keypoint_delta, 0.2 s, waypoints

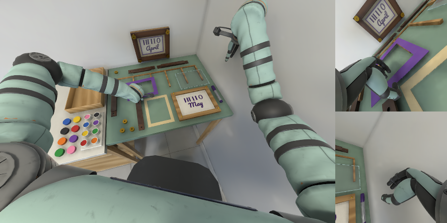R 277 323 483, 0 100 0, 59 0 81, 25, tips 13 20 104, 18 58 105, 4 58 105. L -172 561 450, 0 99 12, 25 11 -96, 19, tips 14 -17 91, 14 -61 91, 5 -37 63. Base. Head 10 53. Camera 571, -2 86 51, 100 2 0

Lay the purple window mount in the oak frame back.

R500500500503500504497500496t500501500i500499500m500500500 L500508501500500496498499505t500500500i500500500m500500500 B500500500
